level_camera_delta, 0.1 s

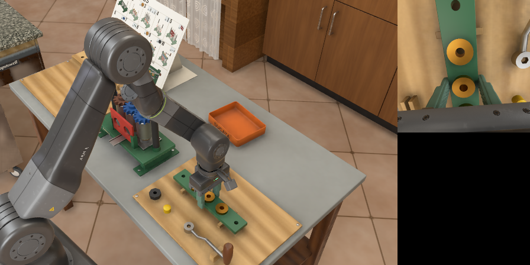R 41 970 761, 0 100 0, -75 0 -66, 48. Base. Camera 994, 1 68 73, 100 -1 0

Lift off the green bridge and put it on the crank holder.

R500500500500500500518 B500500500
